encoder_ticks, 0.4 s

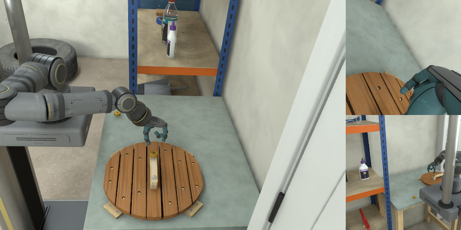R joints 105 81 87 132 86 -44 -170, 418 -113 106, 4 -3 -100, 95 33 2, 26, tips 12 12 104, 13 65 105, 5 37 62. Torso joints 573. Base. Camera 379 -878 759, 9 81 -58, 100 -6 7
3247,2969,3038,3549,3023,1544,119,26,12,12,104,13,65,105,5,37,62,573,0,0,2048

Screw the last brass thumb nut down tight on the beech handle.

3009,2881,2924,3559,2813,1743,223,27,12,12,104,13,65,105,5,37,62,573,0,0,2048
